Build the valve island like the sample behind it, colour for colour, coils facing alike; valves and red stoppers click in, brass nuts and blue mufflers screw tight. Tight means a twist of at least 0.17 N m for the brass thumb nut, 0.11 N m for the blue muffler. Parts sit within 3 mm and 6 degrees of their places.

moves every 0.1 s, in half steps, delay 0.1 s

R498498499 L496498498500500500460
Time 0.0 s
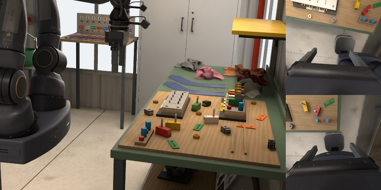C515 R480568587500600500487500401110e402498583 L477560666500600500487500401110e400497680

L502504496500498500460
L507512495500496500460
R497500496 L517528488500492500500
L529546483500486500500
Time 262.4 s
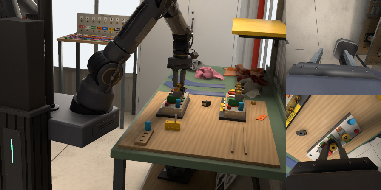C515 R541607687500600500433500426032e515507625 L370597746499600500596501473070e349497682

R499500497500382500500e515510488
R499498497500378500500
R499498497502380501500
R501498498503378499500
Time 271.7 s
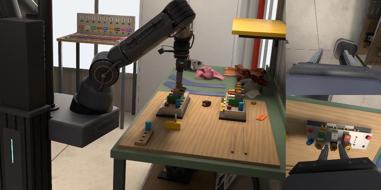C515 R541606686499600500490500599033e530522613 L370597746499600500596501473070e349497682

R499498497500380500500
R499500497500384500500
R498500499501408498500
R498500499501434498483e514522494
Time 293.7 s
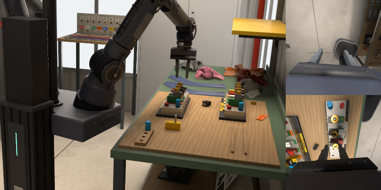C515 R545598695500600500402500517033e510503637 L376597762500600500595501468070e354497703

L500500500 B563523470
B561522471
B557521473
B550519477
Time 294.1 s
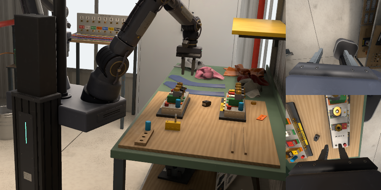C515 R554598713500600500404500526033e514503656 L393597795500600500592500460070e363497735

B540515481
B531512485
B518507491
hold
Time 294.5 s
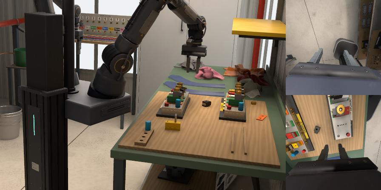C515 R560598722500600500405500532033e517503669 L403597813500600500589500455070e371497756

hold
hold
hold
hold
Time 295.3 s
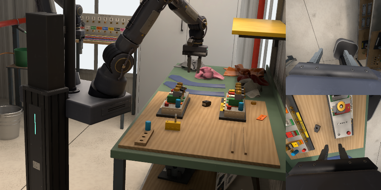C515 R561598724500600500405500532033e517503670 L405597816500600500589500454070e372497759

R513474487500502500500
R529478474500504500507
R550490458500506500500
R568502445500506500500
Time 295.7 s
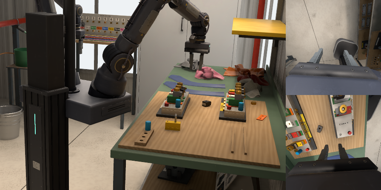C515 R565594721500600500406500534033e516503669 L405597816500600500589500454070e372497759

R588510428500508500500
R600514418500508500500
R603514416500510500500
R608514411500510500500e554542491
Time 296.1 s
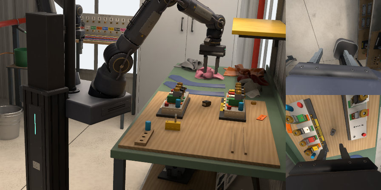C515 R582595708499600500408499539040e522506668 L405597816500600500589500454070e372497759

R605512412501510498500e557550489
R606514410499510497500e560558492
R607514413499510497500e564568497
R604514418500508500500e569582497
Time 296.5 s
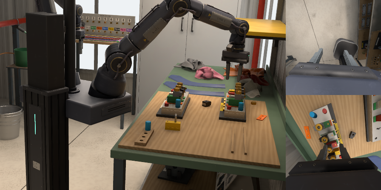C515 R602598692499600500411499545040e534517667 L405597816500600500589500454070e372497758

R596524421500508500500
R588536428499508497500
R566556446499508497500
R547574461
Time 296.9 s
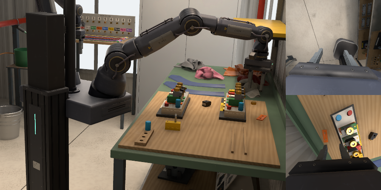C515 R625604674499600500414499551040e548536667 L406597816500600500589500454070e372497759

R526586480
R512584490
R502564496
R498542499
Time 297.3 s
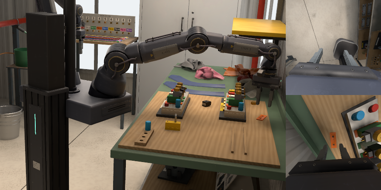C515 R632621668499600500415499552040e555552667 L406597816499600500589501454070e372497759

R497522501
R497508501
hold
hold
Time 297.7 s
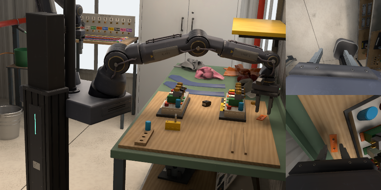C515 R632627668500600500415500552040e555554666 L406597816499600500589501454070e372497759

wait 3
R497496501
hold
hold
R497498501
hold
hold
R496504498
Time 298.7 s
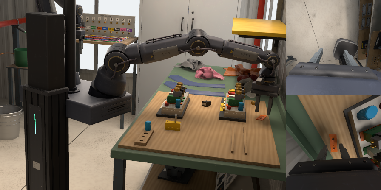C515 R632627668500600500415500552040e555554667 L406597816499600500589501454070e372497759

R495512497
R495518497
R498520499
R498518499
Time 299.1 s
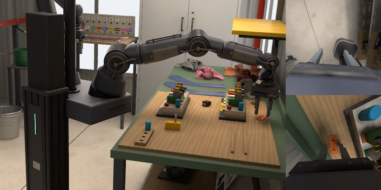C515 R632630668500600500415500552040e555554666 L405597816499600500589501454070e372497759

R497512501
hold
hold
R498498499500500500481
hold
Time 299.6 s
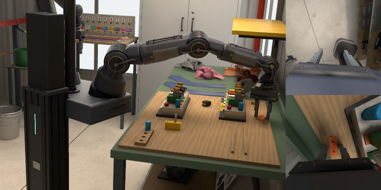C515 R632633668500600500415500552040e556555666 L406597816499600500589501454070e372497759

hold
hold
hold
hold
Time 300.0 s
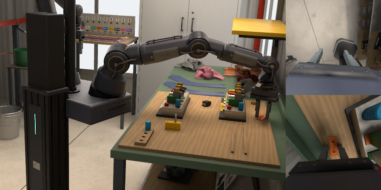C515 R632633668499600500415500552026e556556666 L406597816499600500589501454070e372497759

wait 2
R498486499
R498474499
R497450501
R497430501
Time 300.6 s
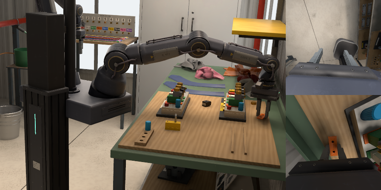C515 R632631668499600500415500552025e555555666 L406597816499600500589501454070e372497759

R495406502
R490394502500496500500
R478398507500488500500
R462412517500478500500
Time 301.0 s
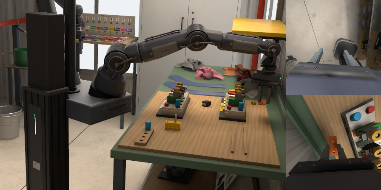C515 R631613668500600500414500551025e553547667 L406597816499600500589501454070e372497759

R441436528500466500500e452408485
R424458535500454500500e441404479
R405476546500442500500e429404480
R390486554500432500500
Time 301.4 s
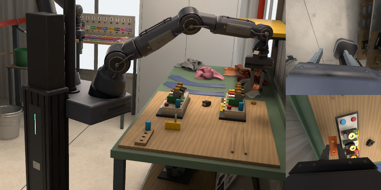C515 R621600674500600500405500531025e544529664 L405597816499600500589501454070e372497758

R378494559501426503500
R376494558501426503500
R375494560501426503500
R374494559499424502500
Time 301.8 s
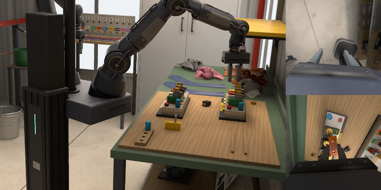C515 R597598685500600500402500480025e527512662 L405597816499600500589501454070e372497759

R378496559499424502500
R377496561502424501500
R378494559502424501500
R383496555499428502500
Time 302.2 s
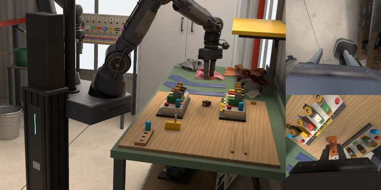C515 R572597698500600500427500432025e513502661 L405597816499600500589501454070e372497759

R397508549499438502500
R415522540501448503500
R438544529501462503500
R453564521502472501500
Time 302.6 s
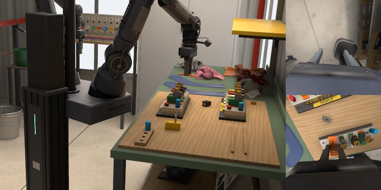C515 R551598708500600500465500406025e505499660 L405597816500600500589500454070e372497759

R474572511502484501500e546520507
R488568505e552524508
R496554500
R498534499
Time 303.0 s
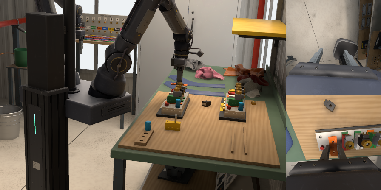C515 R544612711499600500478500402025e513502662 L405597816500600500589500454070e372497759

R499514497
hold
hold
R498498499
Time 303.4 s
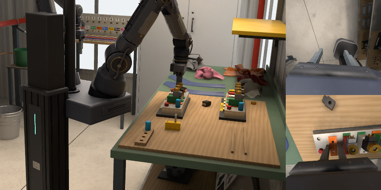C515 R544617711499600500478500402025e516504663 L405597816500600500589500454070e372497759

hold
R498500499
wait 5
R500500496
hold
hold
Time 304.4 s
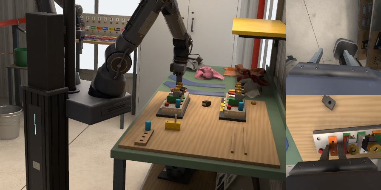C515 R544617711499600500478500402025e516504663 L405597816500600500589500454070e372497759

hold
R500502500499498497500
R500506500
R500510500
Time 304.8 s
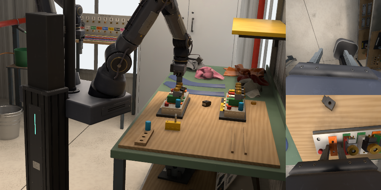C515 R544618711500600500479500402025e516504663 L405597816500600500589500454070e372497759

R499514497
R499516497
R498516499
R498512499
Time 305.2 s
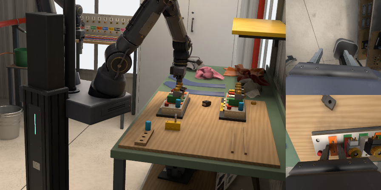C515 R544621711501600500479500402025e519505664 L405597816500600500589500454070e372497759

R498508499
hold
hold
R499500497500500500510
R499500497500500500509
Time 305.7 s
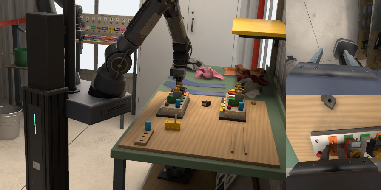C515 R544622711500600500479500402025e520506664 L405597816500600500589500454070e372497759

hold
hold
hold
hold
hold
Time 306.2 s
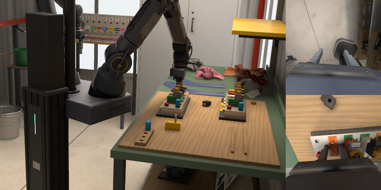C515 R544623711500600500479500402034e520506664 L405597816500600500589500454070e372497759

hold
R498486499
R498472499
R498446499
R501424498
R499412497
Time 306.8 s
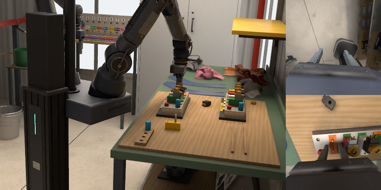C515 R544619711500600500479500402034e516503663 L405597816500600500589500454070e372497759

R498416499
R498434499
R498458499
R498482499
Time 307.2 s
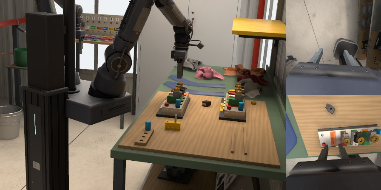C515 R544602711500600500479500402034e504498660 L405597816500600500589500454070e372497759

hold
hold
hold
hold
R499498497 B501501497
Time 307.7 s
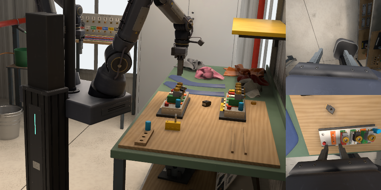C515 R544598711500600500479500402034e503498660 L405597816500600500589500454070e372497759

B505505487
B512509472
B518514457
B523518445
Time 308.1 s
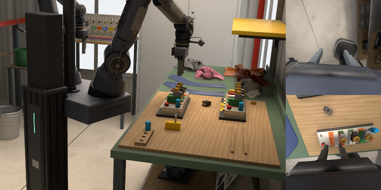C515 R545598709500600500475500403034e501498659 L410597819500600500587500451070e375497763

B527522435
B531523428
B532524425
B532524423
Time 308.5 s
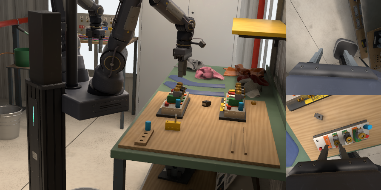C515 R546598701500600500456500410034e494498660 L436597836500600500575500434070e388497785

B530523427
B528521433
B524518443
B519515455
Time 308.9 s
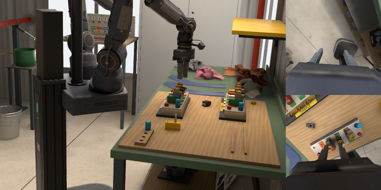C515 R545598691500600500438500421034e486498662 L466597846500600500560500420070e408497807

B512510470
B506505484
hold
hold
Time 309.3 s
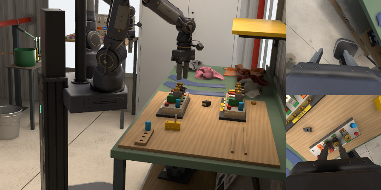C515 R545598688500600500433500426034e482498664 L477597849500600500554500416070e419497815

hold
hold
hold
hold
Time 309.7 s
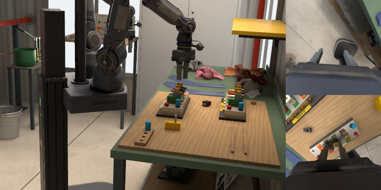C515 R545598688500600500433500426034e483498664 L477597848500600500554500416070e419497815

hold
R494500490500496500500
R489502481500490500500
R481504463500480500500
R473504446500470500500
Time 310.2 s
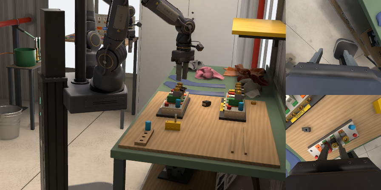C515 R543599685500600500437500423034e482498664 L477597848500600500554500416070e419497815

R463508423500458500500
R455510408500448500500
R447512392500438500500
R443514382500432500500
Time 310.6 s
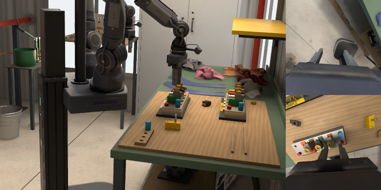C515 R537600672500600500459500409034e474496667 L477597848500600500554500416070e419497815

R442516376500428500500
R443516379499428502500
R443514379499430502500
R441514378500430500500
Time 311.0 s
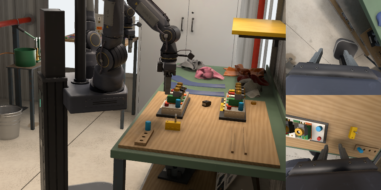C515 R526603647500600501506501400034e470494670 L477597848500600500554500416070e419497815

R443514382500430500500
R445516387498432499500
R454518405497442501500
R463522423497454501500
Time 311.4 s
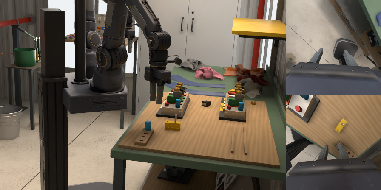C515 R513607620500600501556501417034e476496666 L477597848500600500554500416070e419497815

R474536444499468502500
R482550464500478500500
R491548482
R496536496498496499500
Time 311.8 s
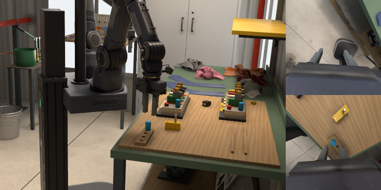C515 R508615609499600501573501431034e484500659 L477597848500600500554500416070e419497815

R497520501
R499508502
hold
hold
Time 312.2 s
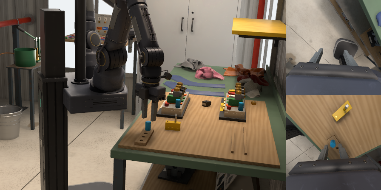C515 R508619609500600500573500432034e486502656 L477597848500600500554500416070e419497815

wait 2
R497506501
R496514503
R496526503
R497532501
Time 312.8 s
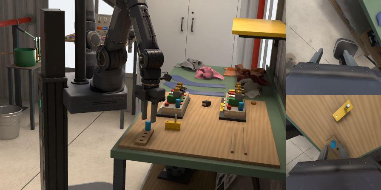C515 R508621610500600500573500432034e487503655 L477597848500600500554500416070e419497815

R497526501
R499516502
hold
hold
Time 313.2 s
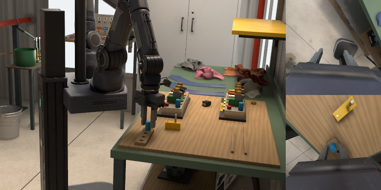C515 R508626610499600500573501432034e489505653 L477597848500600500554500416070e419497815

R498498499500500500479
hold
hold
hold
hold
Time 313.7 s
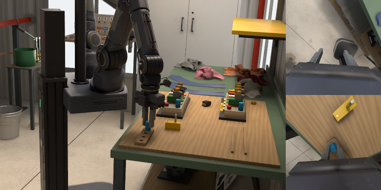C515 R508626610499600500573501432020e489505652 L477597848500600500554500416070e419497815

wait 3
R499488502
R499474502
R499450502
R499430502500498500500
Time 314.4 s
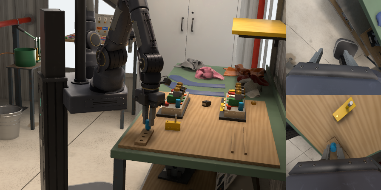C515 R508624610499600500573501432020e488504654 L477597848500600500554501416070e419497815

R504416513500490500500
R511414528500482500500
R519426550500470500500
R527444570502456501500
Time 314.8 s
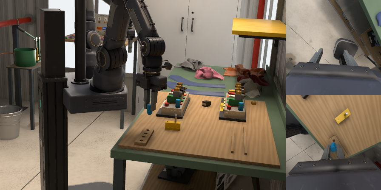C515 R508610612500600500576500435020e479498663 L477597848500600500554501416070e419497815

R537466595502440501500
R542480611502430501500
R548486623501424498500
R550486626501420498500
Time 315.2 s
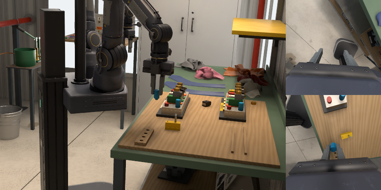C515 R516600631499600500596501472020e469494671 L477597848500600500554501416070e419497815

R550486626503418499500e483500503
R550488626502420501500e498502495
R551488629502420501500e511504483
R551488629503420499500
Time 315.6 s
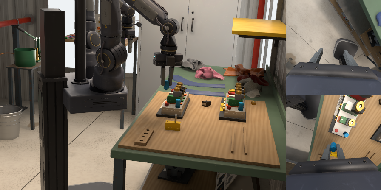C515 R527597657499600499596501530020e464494672 L477597848500600500554501416070e419497815

R550486626503420499500
R549486628503420499500
R551486629503420499500
R551488625503422499500
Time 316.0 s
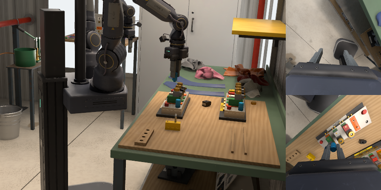C515 R537594684499600499563501578020e473496666 L477597848500600500554500416070e419497815

R548490618502424501500
R544494612502428501500
R537508595503440499500
R528526577503452499500
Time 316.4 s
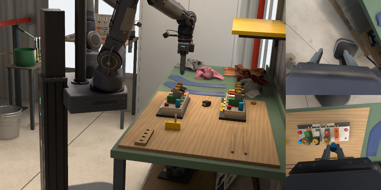C515 R547592709499600500513501599020e492500665 L477597848500600500554500416070e419497815

R519554552501466498500
R513576536501476498500
R505584516
R500576504
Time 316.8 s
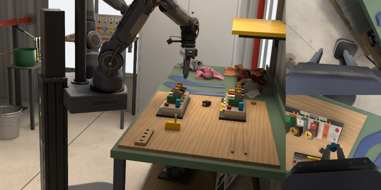C515 R552600721499600500486500599020e509507669 L477597848500600500554500416070e419497815

R498556499500500500500
R498536499
R498516499
hold
